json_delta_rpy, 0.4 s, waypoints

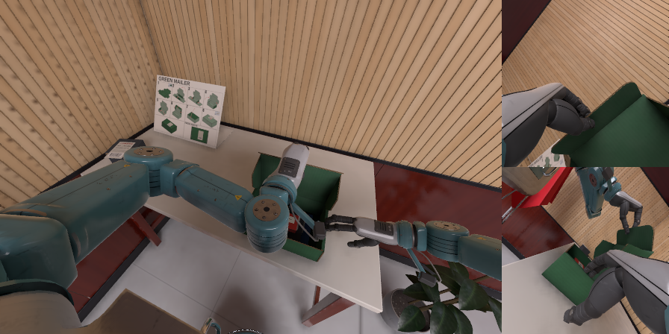R 471 -122 845, 7 50 -87, 0 87 50, 80, tips 15 -1 124, 21 95 125, 3 95 125. L 504 46 1054, 76 0 -65, -65 0 -76, 0, tips 16 -42 124, 20 -53 125, 4 -53 126. Base. Head 22 44. Camera 144 30 1364, 67 27 -69, 37 -93 0

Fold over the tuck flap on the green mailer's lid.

{"right": {"position": {"x": 0.1, "y": -1.9, "z": -10.3}, "rotation": {"roll": -2.0, "pitch": 0.3, "yaw": -0.2}, "grip": 0.67, "thumb": {"thumb_x": 0.2, "thumb_y": 0.4, "thumb_z": -0.1}, "index": {"index_x": 0.4, "index_y": -9.6, "index_z": 1.5}, "middle": {"middle_x": 0.7, "middle_y": -6.4, "middle_z": 0.2}}, "left": {"position": {"x": 11.9, "y": -0.2, "z": -27.9}, "rotation": {"roll": 0.1, "pitch": -14.8, "yaw": 0.0}, "thumb": {"thumb_x": 3.4, "thumb_y": -31.3, "thumb_z": -16.4}, "index": {"index_x": -1.1, "index_y": 20.0, "index_z": -9.9}, "middle": {"middle_x": 0.3, "middle_y": 13.0, "middle_z": -7.0}}, "base": {"forward": 0.1, "left": 0.4, "turn_left": 0.0}, "head": {"pan": -0.1, "tilt": 0.0}}
